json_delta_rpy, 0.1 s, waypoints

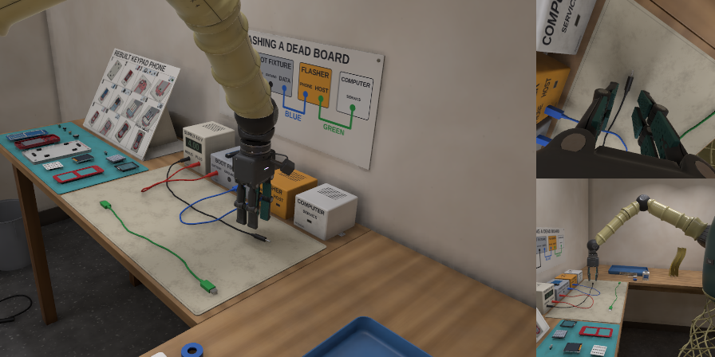R 815 -390 862, 1 0 -100, -100 -5 -1, 35. Camera 74 -952 1371, 74 53 -41, 59 -80 4

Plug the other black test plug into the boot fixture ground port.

{"arm": {"position": {"x": 0.1, "y": 0.2, "z": -4.0}, "rotation": {"roll": -0.4, "pitch": -0.1, "yaw": 0.8}}}
